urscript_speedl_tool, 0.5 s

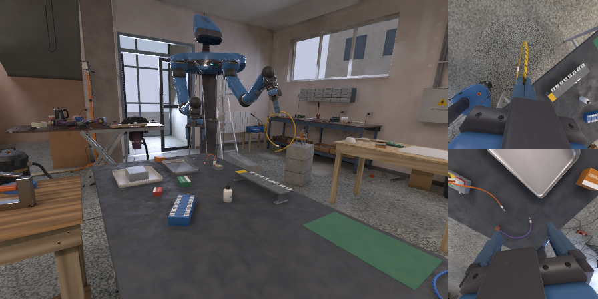R -182 255 1447, 0 100 0, -99 0 17, 94. L 309 62 1317, 29 95 -14, -29 -5 -95, 5. Base. Camera 411, 1 22 98, 100 -3 0

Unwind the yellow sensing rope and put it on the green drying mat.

speedl(in_tool([0.000, 0.000, 0.000, 0.00, 0.00, 0.00]), a=5) # right
rq_move(0) # right
speedl(in_tool([0.000, 0.000, 0.000, 0.00, 0.00, 0.00]), a=5) # left
rq_move(255) # left
set_base([-0.047, 0.115, -0.070])
